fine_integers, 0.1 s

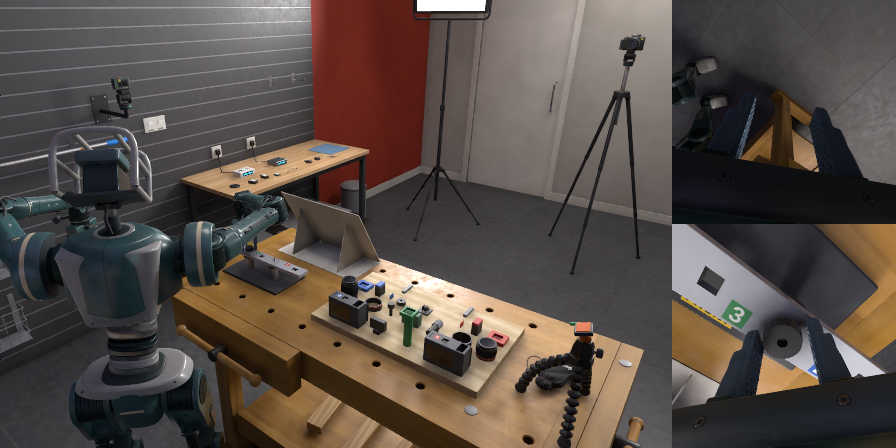R 574 -315 104, 2 -2 -100, -7 100 -2, 40. L 558 283 145, 0 0 -100, 93 -36 0, 50. Base. Camera -1198 -402 969, 91 -14 -40, -15 -99 -1
57406,-31502,10428,-1062,31241,-268,3980,55765,28268,14508,25900,17774,-4,4971,0,0,0

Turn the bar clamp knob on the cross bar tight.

57429,-31517,10465,-1051,31240,-234,3980,55766,28259,14516,25901,17773,-4,4971,5,-2,-1
